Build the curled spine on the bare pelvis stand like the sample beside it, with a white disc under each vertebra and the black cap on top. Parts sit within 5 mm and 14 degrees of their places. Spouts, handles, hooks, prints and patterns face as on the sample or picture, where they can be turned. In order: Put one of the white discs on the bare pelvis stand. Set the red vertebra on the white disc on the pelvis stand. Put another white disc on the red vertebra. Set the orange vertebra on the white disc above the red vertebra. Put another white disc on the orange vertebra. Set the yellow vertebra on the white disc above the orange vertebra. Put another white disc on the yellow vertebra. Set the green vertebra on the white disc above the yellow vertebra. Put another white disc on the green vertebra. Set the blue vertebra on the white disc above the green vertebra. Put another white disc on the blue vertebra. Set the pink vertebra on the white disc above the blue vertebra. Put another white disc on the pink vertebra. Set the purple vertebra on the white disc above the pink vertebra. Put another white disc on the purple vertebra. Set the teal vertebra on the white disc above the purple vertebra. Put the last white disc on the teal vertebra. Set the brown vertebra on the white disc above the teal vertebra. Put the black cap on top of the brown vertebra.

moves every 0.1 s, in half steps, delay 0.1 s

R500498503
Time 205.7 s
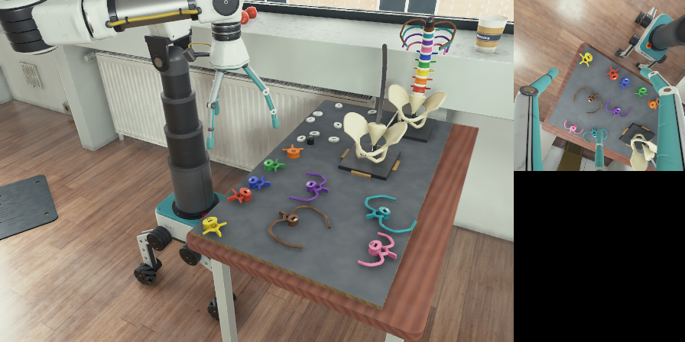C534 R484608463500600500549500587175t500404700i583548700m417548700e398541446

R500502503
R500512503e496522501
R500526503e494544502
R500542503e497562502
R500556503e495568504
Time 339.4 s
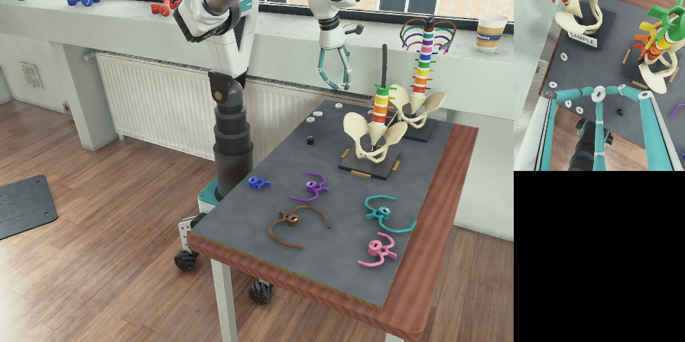C534 R565625564528595514444528422027t500480700i517510700m483510700e502527486

R503402406516494498500
R507402405516494498500i497497499m504496498
R510402406516492498500
R512404405516492498500
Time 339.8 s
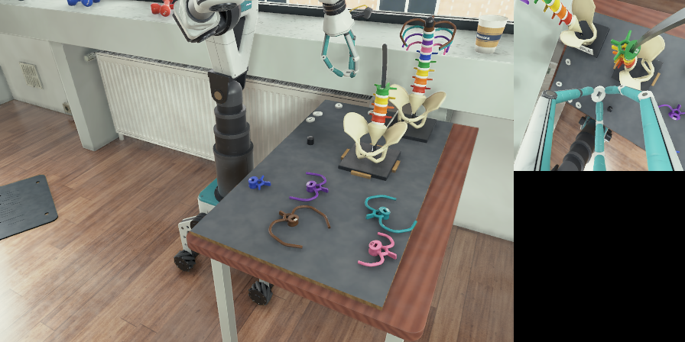C534 R566608548528593524447536423027t500480700i517509700m483510700e481532473

R516402407516492498500
R520402409516494498500e454518484
R525404409516494498500
R531406413516494498500
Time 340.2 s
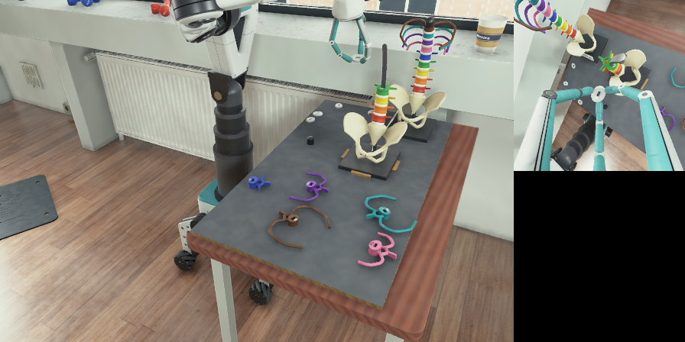C534 R569592532528590534451544425027t500480700i518509700m483510700e470537468

R534416425514492499500
R536428437513494498500
R537444456510494497500
R534458468509496498500
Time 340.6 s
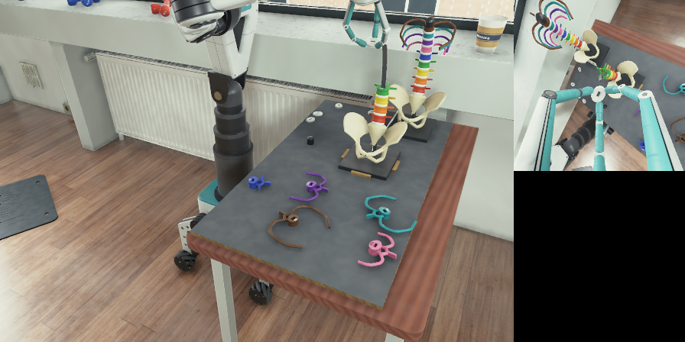C534 R574578519527586543454551427027t500480700i518509700m483510700e470538468

R529480486
R524502499504498499500
R517514510502500499500
R509514513
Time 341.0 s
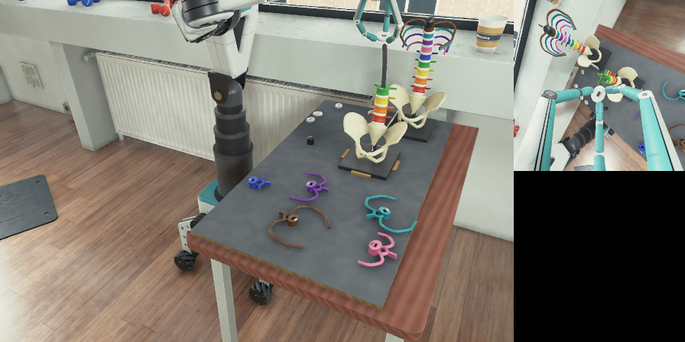C534 R579575517526584547456554428027t500480700i518509700m483510700e475538469

hold
R502504509
hold
hold
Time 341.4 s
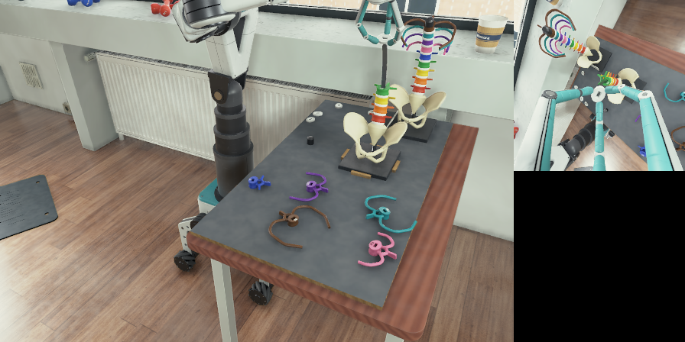C534 R580577518527584547456554428027t500480700i518509700m483510700e476539469

hold
R498502504503502498500e489506495
R498506504508502497500e487514492
R499510506508502497500
R502510506
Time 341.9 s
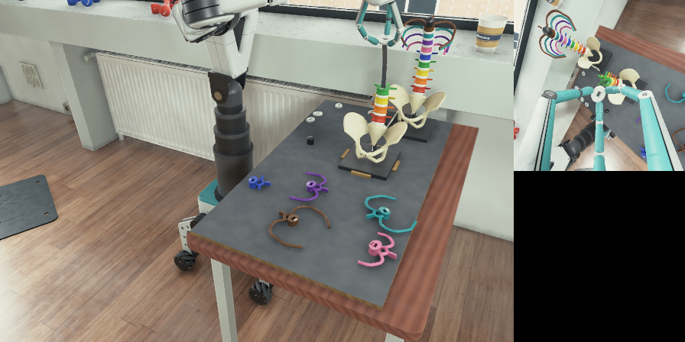C534 R580577518528583548456556430027t500480700i518509700m483510699e475539468

R504512509
R504512512
R503514515
R506516515498500501500
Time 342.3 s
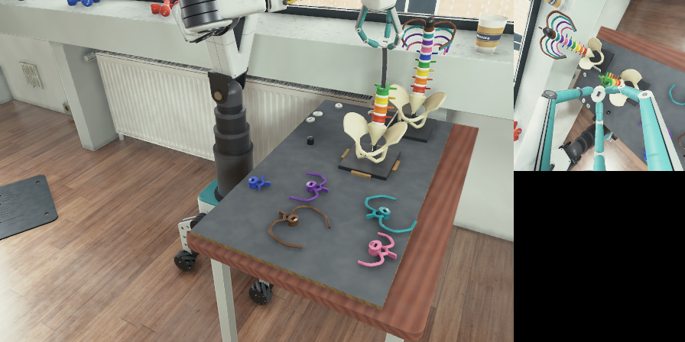C534 R581580519529582550456557431027t500480700i518509700m483510699e475541468

R509522518494500502500
R512530523489500505500
R514540529484500509500
R516550535479500513500e541478519
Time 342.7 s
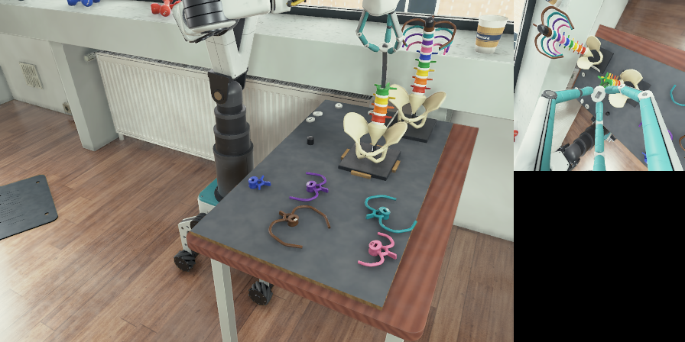C534 R582584521528583548455555430027t500480700i518509700m483510700e477541468

R518562539475500513500
R520570540473500515500
R518572539473500515500
R518572534473500515500
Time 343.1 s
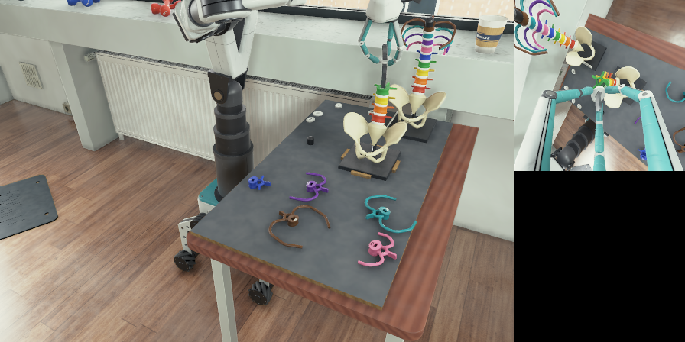C534 R585594526521591537451542423027t500480700i518509700m483510699e485537472

R514566529477500512500
R511558525478500511500
R507548517483500507500
R505538514486500508500e531490522
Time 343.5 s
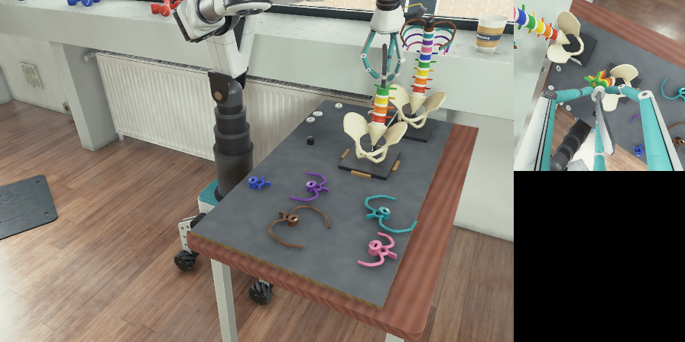C534 R587607530513596523449527418027t500480700i518509700m483510699e496535478

R503528510489502505500e521494515
R502518509
R500510507496500501500
R500504503
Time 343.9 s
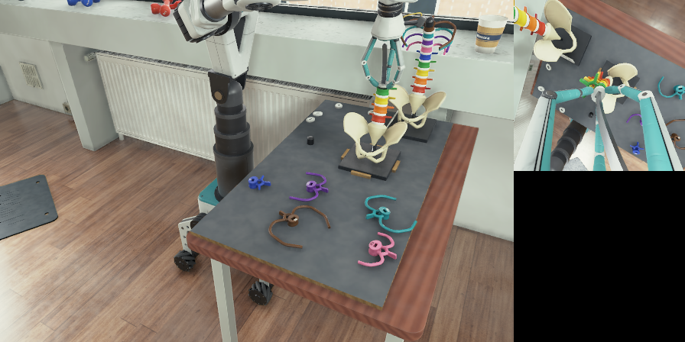C534 R588613531510598517447519417027t500480700i518509700m483510699e501534481

hold
Ri497499499
hold
hold
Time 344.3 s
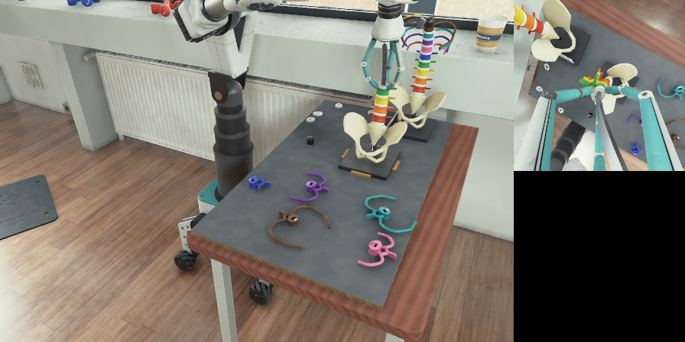C534 R588613531510598516448519417027t500480700i517509700m483510699e501534481

Rt500502500i499499500m502498500
Rt500499500i500499500m501500500
Ri501500500m499500500
Rt500498500i502501500m499501500
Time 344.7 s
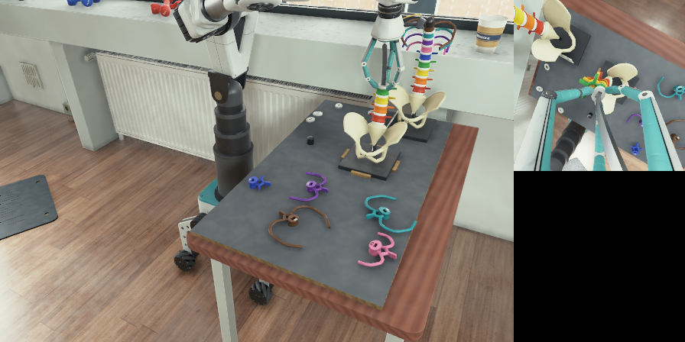C534 R588613531510598516448519417028t500479700i518509700m483510700e501534481

Rt500498500m498501500
Rt500497500i503502500m497501500
Rt500496500i504503500m495502500
hold
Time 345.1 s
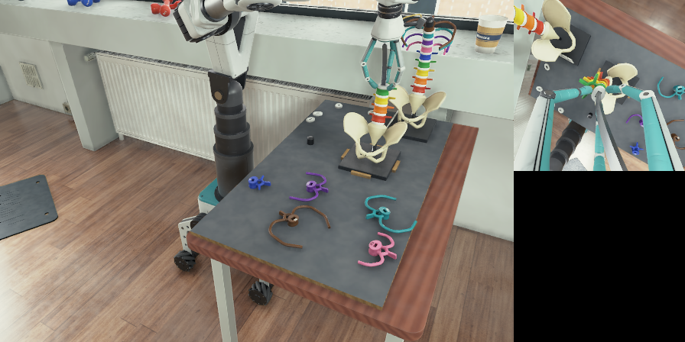C534 R588613531510598516448519417033t500476700i520511700m481511700e501534481

hold
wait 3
R497488502
R496478501
R483464497500500503500
